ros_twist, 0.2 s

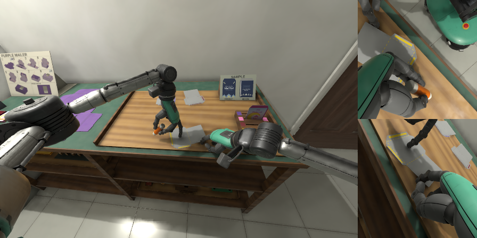R 483 10 773, 4 5 -100, 67 74 7, 0, tips 33 78 95, 29 108 122, 6 40 64, -10 37 59, -22 37 55. L 498 238 828, -23 60 -76, 9 79 60, 12, tips 16 -32 124, 21 -59 127, 4 -58 126, -18 -135 106, -20 -37 55. Base. Head 18 29. Camera 189 28 1204, 69 27 -67, 30 -95 -7

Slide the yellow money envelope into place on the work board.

right_twist: {linear: {x: 0.122, y: 0.022, z: -0.001}, angular: {x: 0.03, y: 0.03, z: 0.12}}
right_gripper: {position: 0.000}
right_thumb: {thumb_x: 0.000, thumb_y: 0.000, thumb_z: 0.000}
right_index: {index_x: -0.002, index_y: 0.006, index_z: -0.002}
right_middle: {middle_x: 0.000, middle_y: 0.000, middle_z: 0.000}
right_ring: {ring_x: 0.000, ring_y: 0.000, ring_z: 0.000}
right_little: {little_x: 0.000, little_y: 0.000, little_z: 0.000}
left_twist: {linear: {x: 0.000, y: 0.000, z: 0.000}, angular: {x: 0.00, y: 0.00, z: 0.00}}
left_gripper: {position: 0.000}
left_thumb: {thumb_x: 0.000, thumb_y: 0.000, thumb_z: 0.000}
left_index: {index_x: 0.000, index_y: 0.000, index_z: 0.000}
left_middle: {middle_x: 0.000, middle_y: 0.000, middle_z: 0.000}
left_ring: {ring_x: 0.009, ring_y: -0.002, ring_z: 0.001}
left_little: {little_x: 0.000, little_y: 0.000, little_z: 0.000}
cmd_vel: {linear: {x: 0.000, y: 0.000}, angular: {z: 0.00}}
head: {pan: 0.00, tilt: 0.00}
